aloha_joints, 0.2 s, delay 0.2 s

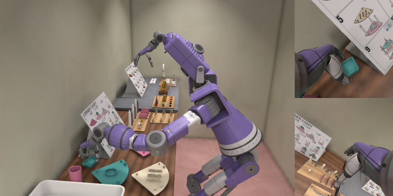R joints 27 122 33 94 113 -75 21, 480 -356 1208, 0 0 -100, 100 0 0, 96, tips 15 -12 123, 21 106 124, 4 106 125, -13 107 122. L joints 90 37 -50 66 60 -60 -1, 686 249 815, 0 0 -100, -95 33 0, 70, tips 15 -4 124, 24 -90 126, 6 -89 125, -10 -41 66. Torso joints 350. Base. Camera 202 1408 1566, 14 -94 -32, -99 -14 -1
[1.576, 0.652, -0.872, 1.160, 1.045, -1.043, -0.011, 0.73, 0.015, -0.004, 0.124, 0.024, -0.090, 0.126, 0.006, -0.089, 0.125, -0.010, -0.041, 0.066, 0.465, 2.135, 0.568, 1.644, 1.974, -1.309, 0.368, 1.00, 0.015, -0.012, 0.123, 0.021, 0.106, 0.124, 0.004, 0.106, 0.125, -0.013, 0.107, 0.122, 0.350, 0.000, 0.000, 0.000]

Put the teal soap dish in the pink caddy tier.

[1.554, 0.646, -0.872, 1.148, 1.039, -1.016, -0.018, 0.58, 0.015, -0.013, 0.124, 0.024, -0.083, 0.126, 0.006, -0.082, 0.125, -0.010, -0.041, 0.066, 0.465, 2.135, 0.568, 1.644, 1.974, -1.309, 0.368, 1.00, 0.015, -0.012, 0.123, 0.021, 0.106, 0.124, 0.004, 0.106, 0.125, -0.013, 0.107, 0.122, 0.350, 0.000, 0.000, 0.000]
